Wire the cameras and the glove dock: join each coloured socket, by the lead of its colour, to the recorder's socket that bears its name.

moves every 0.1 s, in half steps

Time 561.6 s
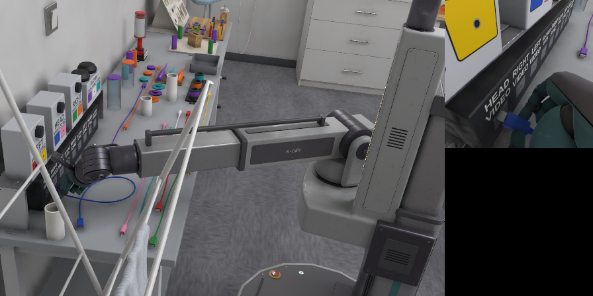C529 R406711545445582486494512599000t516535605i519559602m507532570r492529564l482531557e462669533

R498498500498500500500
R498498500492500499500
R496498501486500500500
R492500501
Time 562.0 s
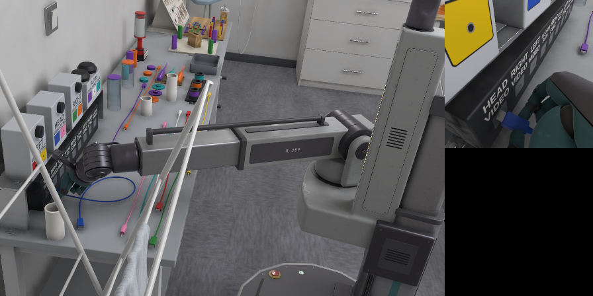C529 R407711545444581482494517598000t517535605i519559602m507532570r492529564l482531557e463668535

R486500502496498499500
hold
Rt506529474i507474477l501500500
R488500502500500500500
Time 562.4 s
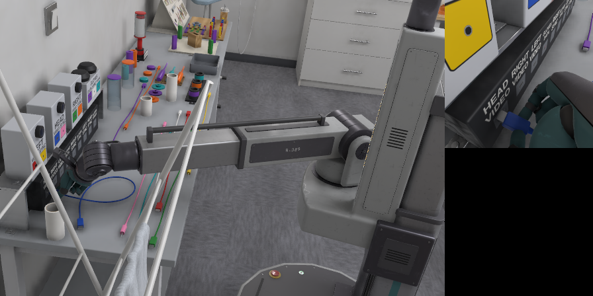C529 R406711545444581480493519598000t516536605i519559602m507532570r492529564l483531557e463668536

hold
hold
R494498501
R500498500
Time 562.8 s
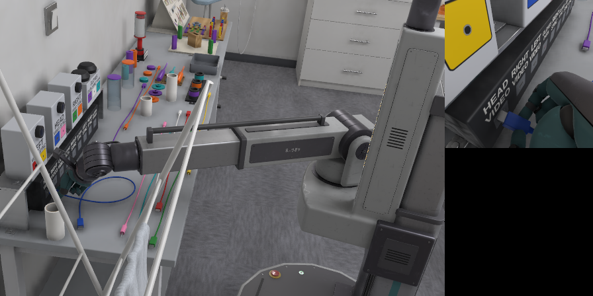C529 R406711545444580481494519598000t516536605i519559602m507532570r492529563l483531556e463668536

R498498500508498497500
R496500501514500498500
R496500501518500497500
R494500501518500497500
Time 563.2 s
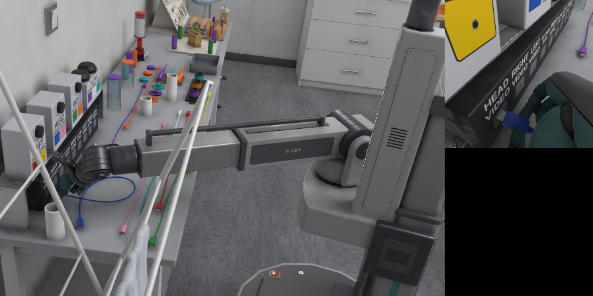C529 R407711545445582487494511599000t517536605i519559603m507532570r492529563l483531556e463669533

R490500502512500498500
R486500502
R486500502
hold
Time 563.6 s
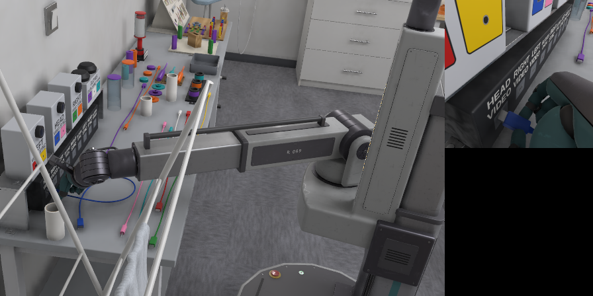C529 R406711545445583492494506600000t516536604i519560603m507532570r492529563l483531556e462670531

hold
R494500501
R498500500
R498500500496498499500
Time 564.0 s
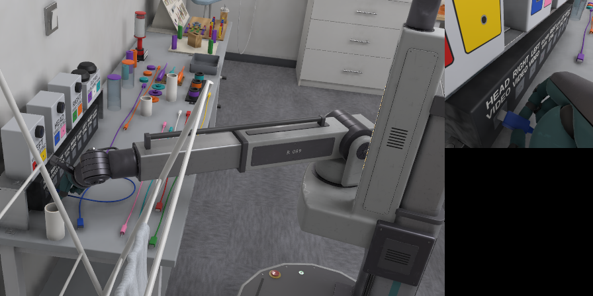C529 R407711545445583492494506600000t517536605i519560603m507532570r492529563l483531556e462670531

R498500500490498500500
R498500502482500501500
R496500503474500500500
R494498503476500500500
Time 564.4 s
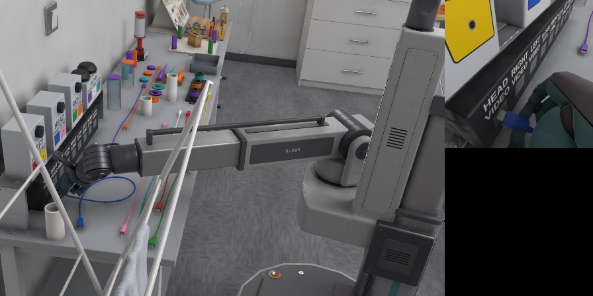C529 R407711544444581482494518598000t517536605i519560603m507532570r492529563l483531556e463668535

R494498503482500501500
R490500502
R486502502
R486500502
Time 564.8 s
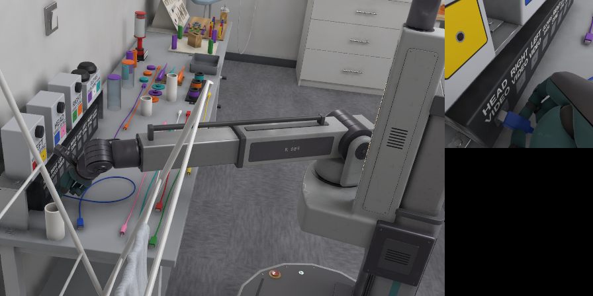C529 R406711544443579476494526596000t516536604i519560603m507532570r492529563l483531556e463667538

hold
hold
R488500502
Rt507527477i507474478
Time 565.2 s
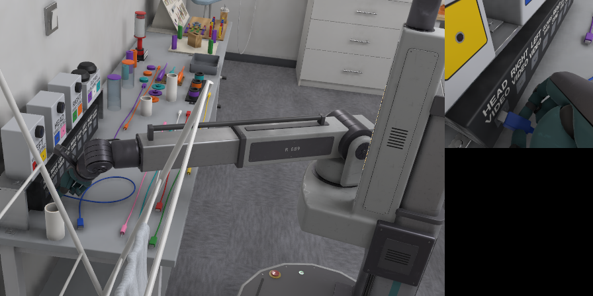C529 R406711544443579476494526596000t515537604i519560603m507532570r492529563l483531556e463667538

R496500503t506525480i506476481
R502500502t506523482i506477483
R506500501502500498500t505522482i505478484
R506500501505502495500t505522483i505479485
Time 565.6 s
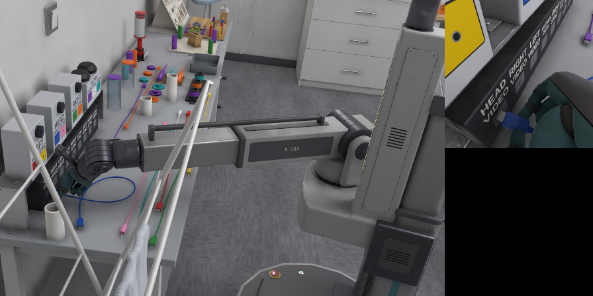C529 R407711544443579476494525597000t517536605i519560603m507532570r492529563l483531556e464667538

R505502503513508492500t503520485i504480487
R501504506520512488500t502516489i503484490m500500499l501500499
R499506506524512488500t501511492i502487493m500500498r500499498
R499504504524512488500t502510493i502488494m500500499
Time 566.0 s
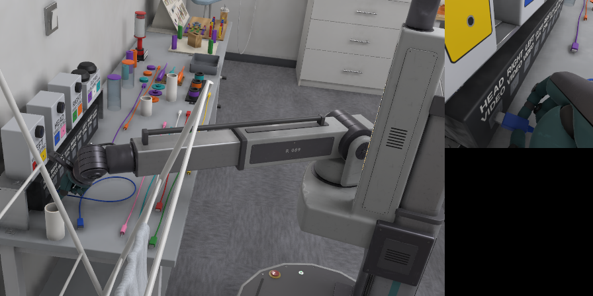C529 R408712545448585490502512599000t516536605i521560604m507532569r492529563l483531556e460668532

R499504504520512488500t502509493i500489494r499500499
R499502504515510491500l500500501
Rm500500501
R500500502t503509494
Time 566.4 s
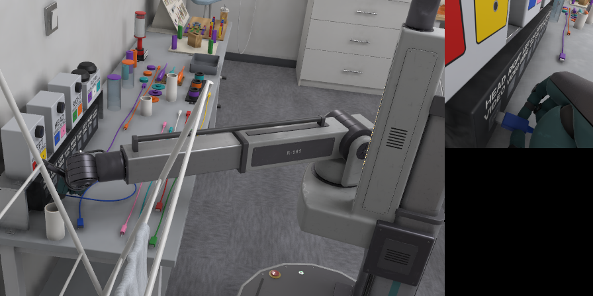C529 R408713546453588503509501600000t516535605i519560604m507532569r492528563l482531556e455670526

hold
R500500502500500500500
hold
hold
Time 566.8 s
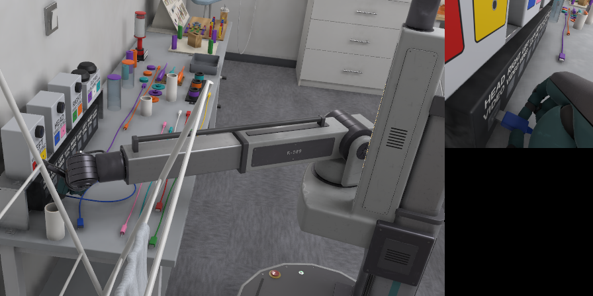C529 R408713546453588503509501600000t518535605i519560604m507532570r492528563l482531556e456670526

R498500500496498501500
R498500500490498500500
R500498502484498501500t500510494r500501500l501500501
R500498502484498501500
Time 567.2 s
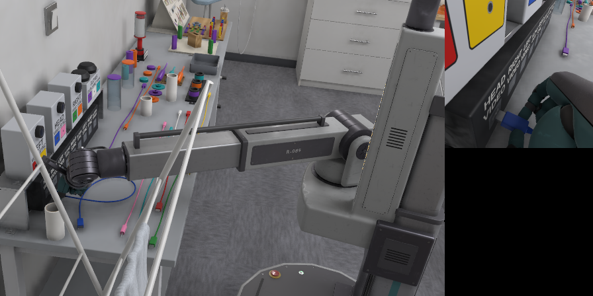C529 R408713546453588497508507599000t517535605i519560604m507532570r492529563l482531556e456668529

R498498502488498500500
R494500503
R492500503498500500500
R492500501
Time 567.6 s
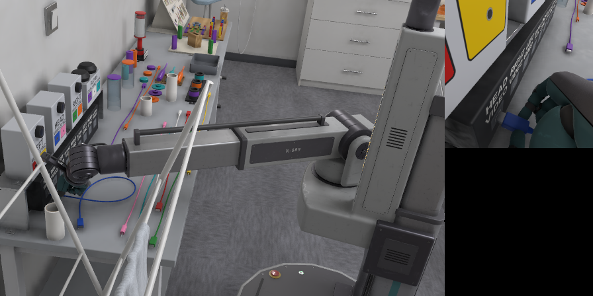C529 R407713546453588492507513599000t516535604i519560604m507532570r492529563l482531556e456667531

Ri502488493
Rt502512493i503486491
Rt503514492i504484490
Rt503516490i504483488
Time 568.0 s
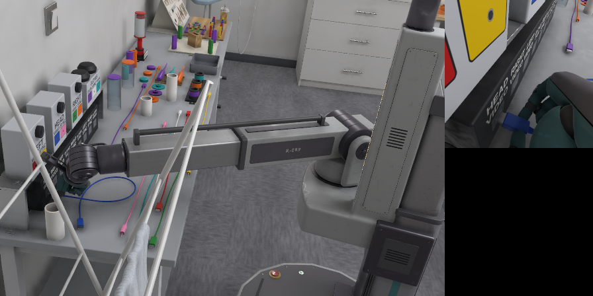C529 R407713546452588492507513599000t516535604i519560604m507532570r492529563l482531556e455667531

R496500501t503519488i504481486
R494498501t504520487i505480485
R492494499
R488494500
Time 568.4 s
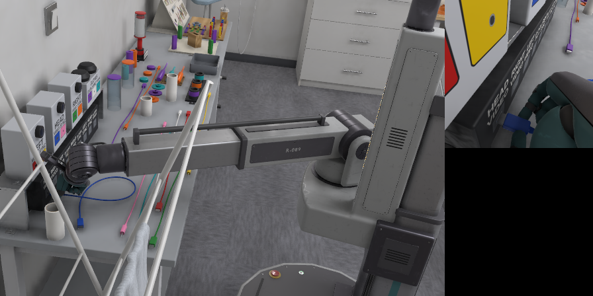C529 R406712546452588492508513599000t515535604i519559603m507532570r492529563l483531556e455667531

R486496498
Ri504481487
hold
R492502499
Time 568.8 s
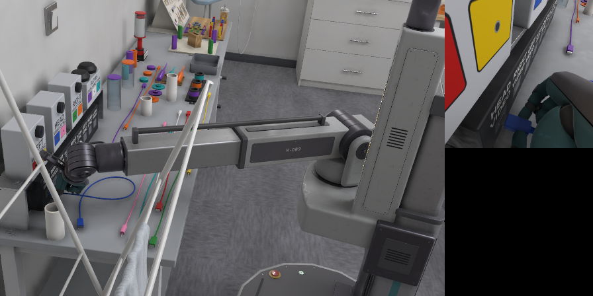C529 R406712546452588492508513599000t514535604i519559603m507532570r492529563l483531556e454666531

hold
hold
R491500497498502500500
R495500497496508501500
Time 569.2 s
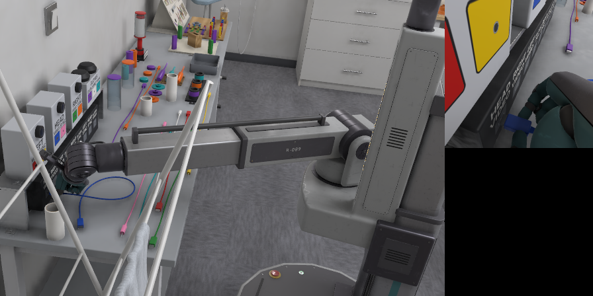C529 R406712546452587492509514599000t514535604i519559603m507532570r492529563l483531556e454666531

R495500497496510499500
R495500495496508499500
R491498497
R488500498498502500500
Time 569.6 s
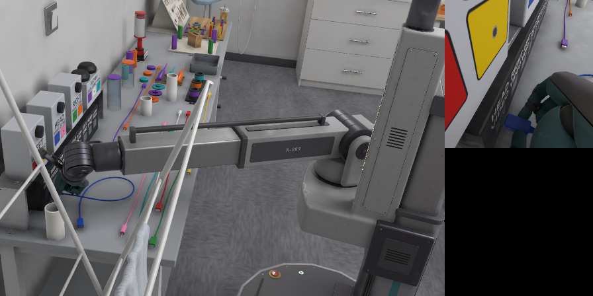C529 R406712545451587493515516598000t514535604i519559603m507532570r492529563l483531556e453666530

R488500500
hold
hold
R494502499
R498502498t505514491i503486491m500500503r500500503l501500503
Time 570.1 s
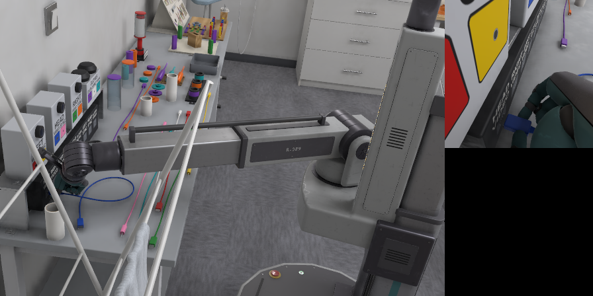C529 R406711545451587493515517597000t514536604i519559603m507532570r492529563l483531556e452665530

R500500498t503503497i500497498m500502509r499500507l500500505
R500500498t502495501i499506502m500504514r499502512l500501512
R500500500t502493501i499507502m500502509l500501508
Rt502492501i499506501r500502506l500501504
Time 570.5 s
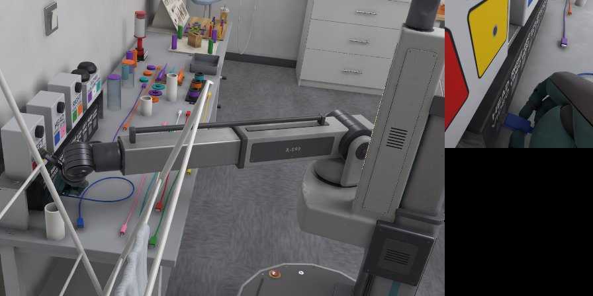C529 R406712545451587493515517597003t517532605i518564605m507535582r491531575l482531566e453665530

R505500503504496499500t501496499m499501503r500501503l500501502
R511502502508494501500t500500499i500501500l500501505
R515502504512494502500i500499500m500501503
R517502505515492504500m500501503l500500502
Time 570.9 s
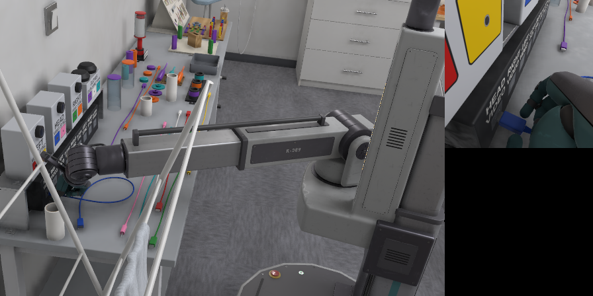C529 R407712545451587495512513598009t517528604i518568605m506535584r491532578l482532569e456667529

R517502505512492502500l500500501
R512502502511494502500
R506502501
hold
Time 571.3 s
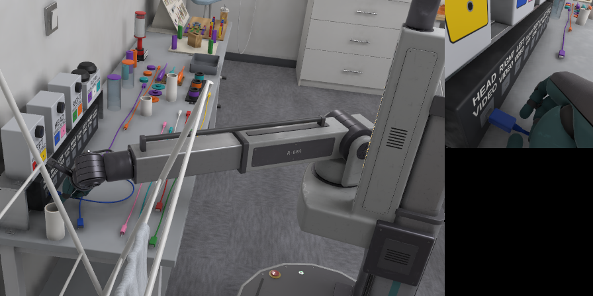C529 R410712546450586500507504600008t517529604i518567605m506536586r491532578l482532570e460670528

hold
hold
R500500498t500503500i500497500
R499500496t500504500i500495500
Rt500504500
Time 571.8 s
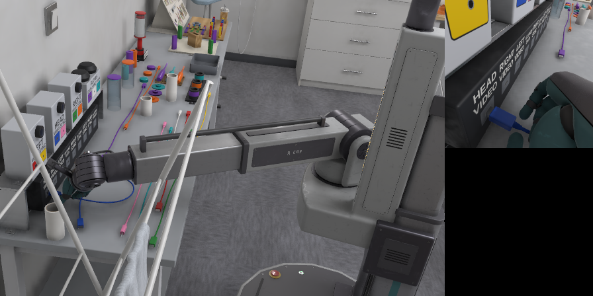C529 R410713545450586500507504600004t517531604i518564605m506536586r491532578l482532570e460670527

R498500500t500503500i501495499
Ri501495499
Rt500502500i501495499
R500500502t500502500i500495499
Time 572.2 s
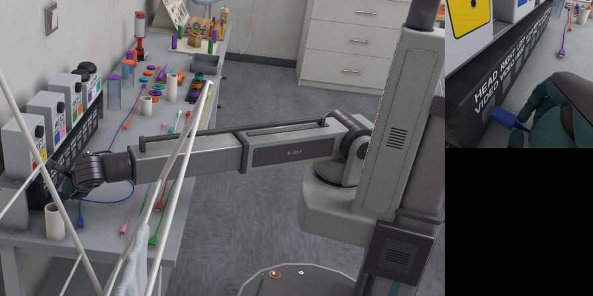C529 R410713545450586500507504600000t517534604i519559604m506536587r491532578l482532570e460670527

Rt500503500i500500499
Rt500504500i500501500
R500500502500498498500t500504500
Rt500504500
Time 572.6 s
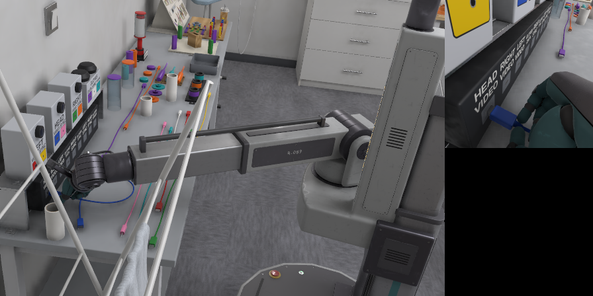C529 R410713545450587500506504600000t517538605i519559604m506536587r491532578l482532570e460670527

R498498502t500500499i500498499
Rt501502497i501495497m500499497r500499497l501500498
Rt501503496i501494496m500498496r500499496l501499496
Rt501505497i501494497m500498496r500499496l502499496
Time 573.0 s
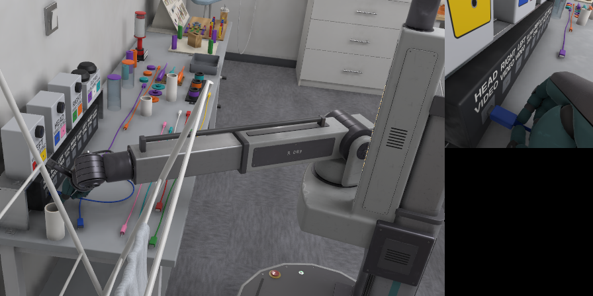C529 R410713545450587500506504600000t518539603i519556603m506535584r491531577l482532568e460670527

Rm500498496r500499496l502499496
Rt501506497i501494497m500498496r500499496l502500496
R498496502t501508496i502492496m500499496r500499496l501499496
R496494503t500507497i501494497m500499496r500499496l501499496
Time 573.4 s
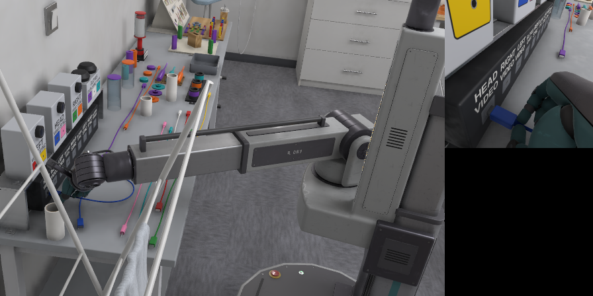C529 R410713545450587500506504600000t518540603i520556603m506533580r492530572l484531563e460669527

R494492503t501507496i501493496m500499496r500499496l500499497
R490494504t500509495i500492495m500499496r500499496
R488498502t502511493i502490494m500499496r500499496l500501498
R486500502t502512492i502489493m500499496r500499496
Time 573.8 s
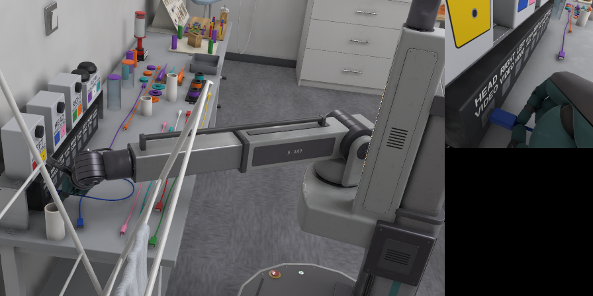C529 R410711545450587500507504600000t517540603i520555602m507532575r492529569l484530559e460669527

R482500501t502514491i503488492r500500496l500501499
Rt502515490i503487491m500500497l500501499
R484502503r500500497
R484502503r500500497
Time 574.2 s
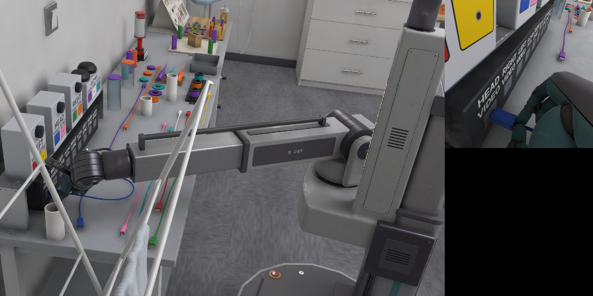C529 R409711545450587500507504600000t517540603i520555602m507532571r492529566l483531557e459669527

Rm500501498
hold
hold
R494500501t502513492i502489493m500500502r500501500l500500502
R498500500t502504498i501498498m500500506r500501505l501500506
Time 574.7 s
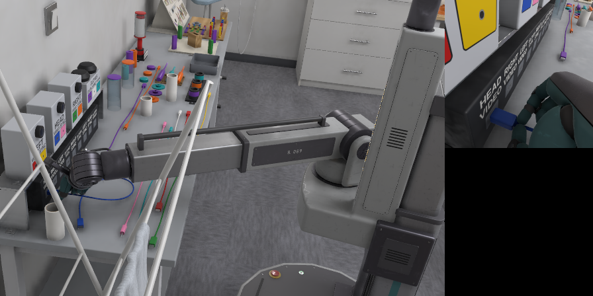C529 R409711545450587500507504600000t517540603i520555602m507533570r492529565l483531557e458669527

R500500500500500500500t500493501i499508502m500502513r500501506l500500508
R502500500t499488502i498512503m500502509r499502511l500500508
Rt499486502i497513503m500503509l499500505
Rt500492502i498508502m500501503r499502506
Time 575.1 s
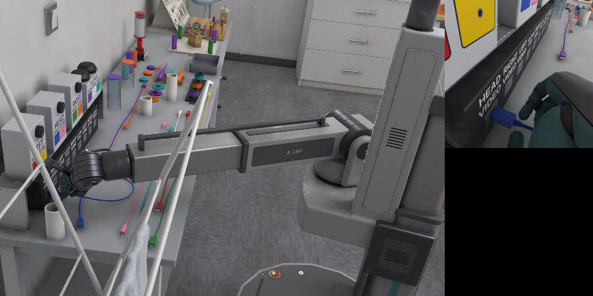C529 R409712545450587500507504600005t517530605i518566605m507534581r491530575l483531565e459669527

Rt500498499i499502500m500501503l499501506
Rm499501503
R502496502i500499500l500501504
R512482502t500500499
